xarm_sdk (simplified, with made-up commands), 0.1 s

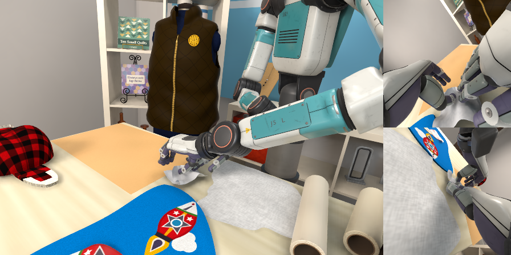R 291 139 776, 9 -16 -98, 97 22 5, 26, tips 55 104 75, 27 140 92, 4 150 97, -18 141 93, -39 120 81. L 426 160 809, 27 -30 -91, -64 66 -40, 31, tips 15 -25 122, 21 -70 123, 4 -70 123, -13 -70 119, -27 -72 108. Camera 481 741 1122, -15 -93 -32, -99 14 6
right.set_servo_cartesian([290.7, 139.1, 776.1, 177.1, 9.8, 102.4])
right.set_gripper_position(238)
right.move_thumb(55.4, 103.8, 74.7)
right.move_index(26.9, 140.0, 92.2)
right.move_middle(4.4, 149.7, 97.1)
right.move_ring(-17.8, 141.3, 92.7)
right.move_little(-39.3, 120.0, 81.0)
left.set_servo_cartesian([426.2, 159.6, 808.5, -156.2, -0.8, -136.3])
left.set_gripper_position(280)
left.move_thumb(14.8, -24.6, 121.8)
left.move_index(20.8, -70.4, 122.9)
left.move_middle(4.0, -70.2, 122.7)
left.move_ring(-12.6, -70.4, 119.3)
left.move_little(-27.2, -72.1, 107.9)

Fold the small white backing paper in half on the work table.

right.set_servo_cartesian([290.1, 138.9, 761.9, 177.1, 9.8, 102.4])
right.set_gripper_position(236)
right.move_thumb(55.4, 104.1, 74.9)
right.move_index(26.6, 139.3, 92.6)
right.move_ring(-17.7, 141.9, 92.3)
left.set_servo_cartesian([426.2, 159.7, 808.4, -156.1, -0.8, -136.3])
left.set_gripper_position(286)
left.move_thumb(14.4, -24.5, 121.8)
left.move_index(20.8, -70.3, 123.3)
left.move_middle(4.0, -70.1, 123.0)
left.move_ring(-12.6, -70.5, 119.3)
left.move_little(-27.1, -72.3, 108.1)
